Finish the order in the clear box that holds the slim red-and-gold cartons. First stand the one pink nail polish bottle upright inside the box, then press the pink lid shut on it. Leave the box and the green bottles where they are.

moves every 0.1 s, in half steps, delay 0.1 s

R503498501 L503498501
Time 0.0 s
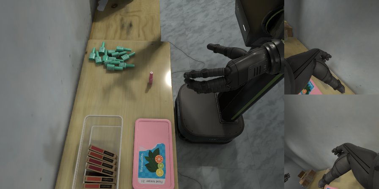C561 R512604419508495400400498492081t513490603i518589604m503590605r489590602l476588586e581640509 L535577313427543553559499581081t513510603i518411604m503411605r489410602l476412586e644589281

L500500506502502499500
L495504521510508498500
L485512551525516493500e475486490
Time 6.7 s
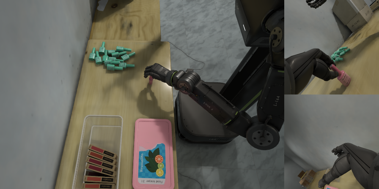C561 R512604419508495400400498492081t513490603i518589604m503590605r489590602l476588586e581640510 L516676375460587530570550448014t513477605i518450607m503451605r490450602l477449592e606655301

Lm500505500r500506500l500505500
Lt501496500i500502500m500500499l500504500
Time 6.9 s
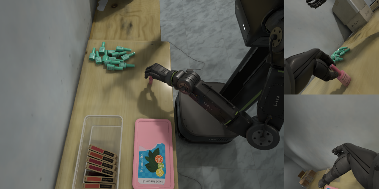C561 R512604419508495400400498492081t513490603i518589604m503590605r489590602l476588586e581640510 L516676375460587530570550448013t512477605i518450605m503454605r490454602l477452592e606655301

Lt501492498i500504499m500500499
Lt501487497i500507498m500501499
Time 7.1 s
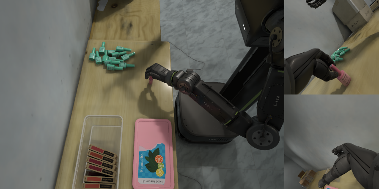C561 R512604419508495400400498492081t513490603i518589604m503590605r489590602l476588586e581640510 L516676375460587530570550448012t512477605i518450606m503455605r490457603l477455592e606655301

Lt501487496i499508497m500502499
Li499509497m500503499l500501500
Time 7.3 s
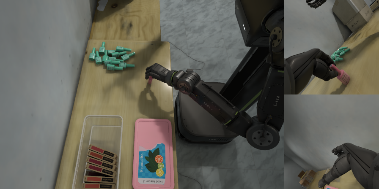C561 R512604419508495400400498492081t513490603i518589604m503590605r489590602l476588586e581640510 L516676375460587530570550448009t512474604i518450606m503455605r490458602l477456592e606655301

Lt502488497i499510497m500503499r500501500l500502500
Lt502489497
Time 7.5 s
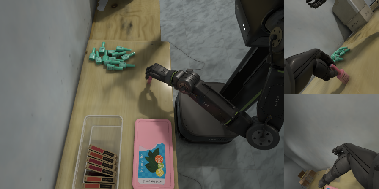C561 R512604419508495400400498492081t513490603i518589604m503590605r489590602l476588586e581640510 L516676375460587530570550448008t512473604i518451606m503455605r490458602l477456592e606655301

hold
hold
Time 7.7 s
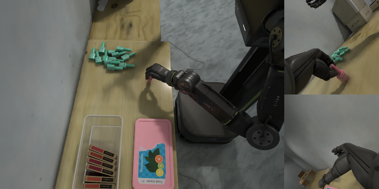C561 R512604419508495400400498492081t513490603i518589604m503590605r489590602l476588586e581640510 L516676375460587530570550448008t512474604i518451606m503456605r490459602l476457592e606655301

L497478493500498500500
L489454483499496498500
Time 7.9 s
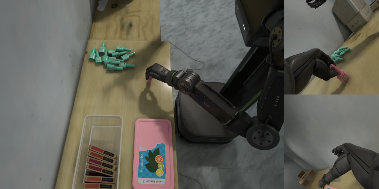C561 R512604419508495400400498492081t513490603i518589604m503590605r489590602l476588586e581640510 L516676375460587530570550448007t512474604i518451606m503456604r490459602l477458592e606655301

L480422469499492498500
L470402456499488498500t502488497i499510497m500502500r500501500l500501500
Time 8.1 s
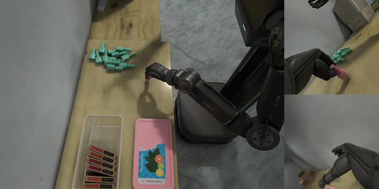C561 R512604419508495400400498492081t513490603i518589604m503590605r489590602l476588586e581640510 L515673374460587529570550449006t512473604i518451606m503457604r490459602l477458592e606655301

L461390442499486498500
L454390432499484498500t502490498
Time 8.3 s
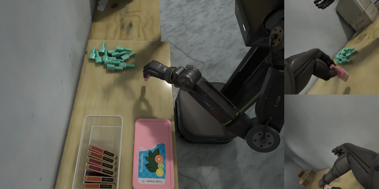C561 R512604419508495400400498492081t513490603i518589604m503590605r489590602l476588586e581640510 L513665370459587528572549451006t512473604i518451606m503458604r490459602l476458592e603653299

L446400420499482496500t502490497r500501500
L439414410499480496500
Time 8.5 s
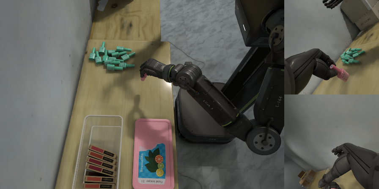C561 R512604419508495400400498492081t513490603i518589604m503590605r489590602l476588586e581640510 L509657365459588526575548454006t512473605i518452606m503458605r490460602l476459592e600649296

L432432402499476496500
L427448395499474496500
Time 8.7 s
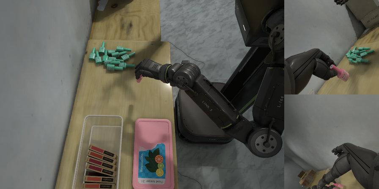C561 R512604419508495400400498492081t513490603i518589604m503590605r489590602l476588586e581640510 L504650357459588523578547458006t512473605i518452606m503458605r490460602l476459592e596645293

L425464390499472496500t503488496i500510496
L422478387497472497500
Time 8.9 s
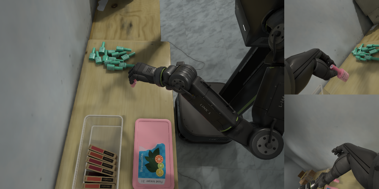C561 R512604419508495400400498492081t513490603i518589604m503590605r489590602l476588586e581640510 L498646349459589520581546464006t512473605i518452606m503458605r490460602l476459592e594641291

L421488385497472497500i499510496
L421494385497474497500m500501499
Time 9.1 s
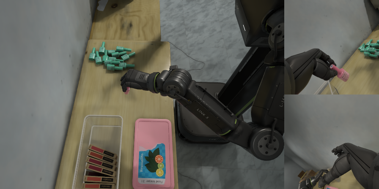C561 R512604419508495400400498492081t513490603i518589604m503590605r489590602l476588586e582640510 L492645340458589516584545470005t512473604i519452606m503458605r490460602l476459592e592639289

L420498383497474497500
L421500385499474496500
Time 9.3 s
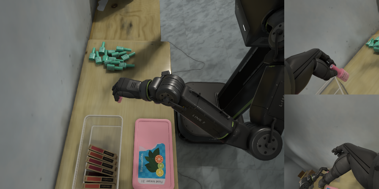C561 R512604419508495400400498492081t513490603i518589604m503590605r489590602l476588586e582640510 L485644331458590513587544475005t512473604i518451606m503459604r490460602l476459592e589637289

L426506391497476497500
L433514404497476497500
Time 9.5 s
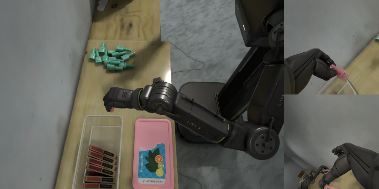C561 R512604419508496400400498492081t513490603i518589604m503590605r489590602l476588586e582640510 L479644321459591510589542481005t512473604i518451606m503459604r490460602l476459592e586636289

L449528423497482497500
L465536447497486499500
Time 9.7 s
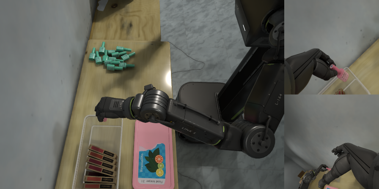C561 R512604419508496400400498492081t513490603i518589604m503590605r489590602l476588586e582640510 L473645314459591507590541486005t512473604i518451606m503459604r490460602l476459592e583635290

L480530469
hold
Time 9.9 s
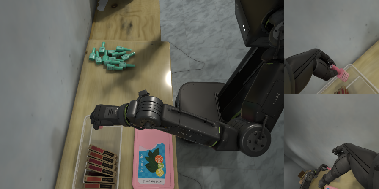C561 R512604419508496400400498492081t513490603i518589604m503590605r489590602l476588586e582640510 L470648309460591505591541489005t512473604i518451606m503459604r490460602l476459592e581635291

hold
hold
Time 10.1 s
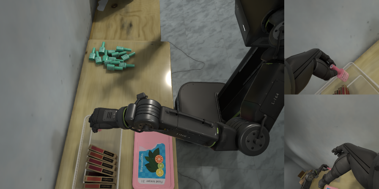C561 R512604419508496400400498492081t513490603i518589604m503590605r489590602l476588586e582640510 L470650308459591505591541490005t512473604i518451606m503459604r490460602l476459592e581635292

hold
hold
Lt503489497i499512496
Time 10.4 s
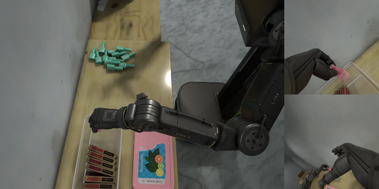C561 R512604419508496400400498492081t513490603i518589604m503590605r489590602l476588586e582640510 L469650308459591504591541490005t512473604i518451606m503459604r490460602l476459592e580636292

L503508501499500498500
L503526501500500494500
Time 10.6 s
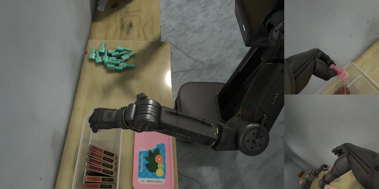C561 R512604419508495400400498492081t513490603i518589604m503590605r489590602l476588586e582640510 L469650308459591504591541490005t512473604i517451606m503459604r490460602l476459592e580636292

L502550499500500489500
L500574500501500485500
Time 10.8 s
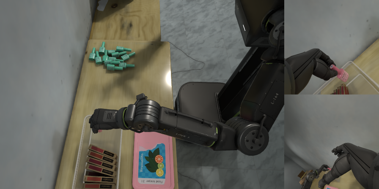C561 R512604419508495400400498492081t513490603i518589604m503590605r489590602l476588586e582640510 L470652308461592504591539490006t512473604i517452606m503459604r490460602l476459592e580636292

L499588498499500481500
L499592498499500481500
